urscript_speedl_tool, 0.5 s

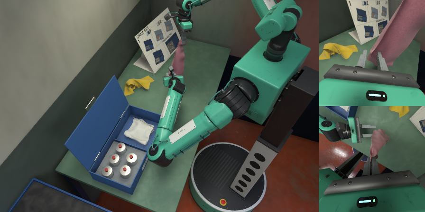R 126 868 1137, 2 98 -20, -30 20 93, 2. L 60 1077 1095, -13 41 90, 99 -1 15, 28. Base. Camera 2135, -1 78 62, 100 1 0

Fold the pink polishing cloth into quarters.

speedl(in_tool([0.000, 0.000, 0.000, 0.00, 0.00, 0.00]), a=5) # right
rq_move(255) # right
speedl(in_tool([0.000, -0.003, 0.000, 0.00, 0.00, 0.00]), a=5) # left
rq_move(189) # left
set_base([0.000, 0.000, 0.000])
